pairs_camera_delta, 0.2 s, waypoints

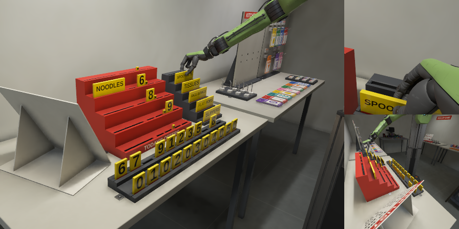R 65 -214 1429, -47 88 10, -71 -44 54, 10, tips 15 34 124, 24 58 126, 6 59 125, -10 40 66. Base. Camera 526, 7 -93 -36

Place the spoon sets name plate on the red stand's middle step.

position x=+0 y=+3 z=+1 rotation rx=+0.3 ry=-0.1 rz=+0.1 grip=-10 thumb thumb_x=+0 thumb_y=+4 thumb_z=+0 index index_x=+0 index_y=-6 index_z=+0 middle middle_x=+0 middle_y=-5 middle_z=+0 ring ring_x=+0 ring_y=+0 ring_z=+0 | base forward=+0 left=+0 turn_left=+0.0
